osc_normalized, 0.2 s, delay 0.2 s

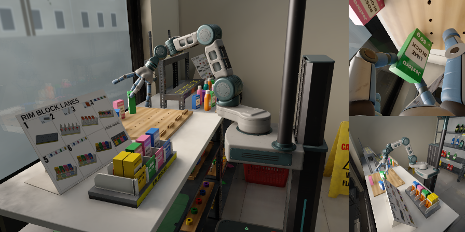R 680 -29 1069, 49 44 -76, -56 82 12, 52, tips 0 -37 157, 97 0 156, 0 34 157, -103 0 153. Base. Camera 5 1202 1395, 32 -89 -31, -94 -33 -4

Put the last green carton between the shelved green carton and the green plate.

[-0.167, 0.242, 0.066, 0.002, -0.012, -0.103, 0.53, 0.000, 0.000, 0.000, 0.000, 0.000, 0.000, 0.000, 0.000, 0.000, 0.011, 0.000, 0.005, 0.000, 0.000, 0.000]
